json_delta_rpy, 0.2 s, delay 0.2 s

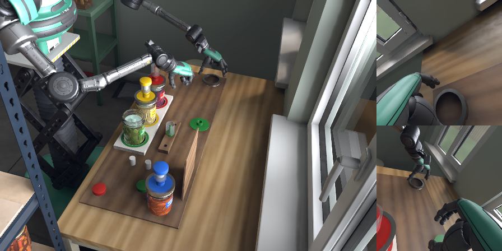R 535 53 174, -1 15 -99, 69 72 10, 38, tips 15 20 124, 24 73 126, 7 73 125, -10 40 66, -22 40 58. L 620 362 58, 0 0 -100, -97 -26 0, 96, tips 15 12 123, 24 -105 124, 6 -106 126, -10 -40 66, -22 -39 59. Base. Camera 806 -1079 963, -14 74 -65, 97 25 7

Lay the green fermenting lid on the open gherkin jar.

{"right": {"position": {"x": 31.9, "y": -10.4, "z": -31.1}, "rotation": {"roll": -2.0, "pitch": -0.6, "yaw": -4.9}, "grip": 0.39, "little": {"little_x": 0.9, "little_y": -1.1, "little_z": 0.6}}}
